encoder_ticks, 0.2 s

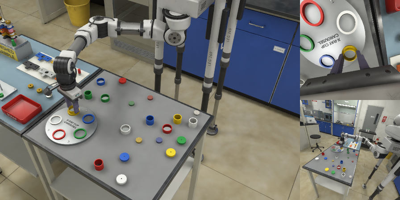R joints 65 92 -84 88 -88 96 -146, 767 -203 37, 1 0 -100, -18 -98 0, 39. Torso joints 522. Base. Camera 1393 579 972, -62 -39 -69, -53 85 0
2790,3100,1090,3052,1047,3135,384,39,522,0,0,2048

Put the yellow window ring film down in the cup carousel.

2790,3098,1088,3052,1045,3133,384,35,522,0,0,2048
